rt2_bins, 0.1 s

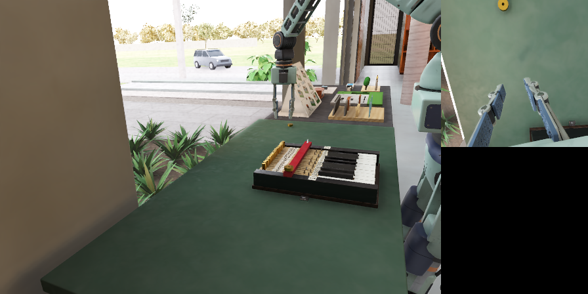R 533 -229 95, 0 1 -100, -98 -20 0, 43. Base. Camera 191 1038 405, 42 -85 -32, -90 -43 -5

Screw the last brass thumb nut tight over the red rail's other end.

0 130 107 122 127 128 149 176 128 128 128
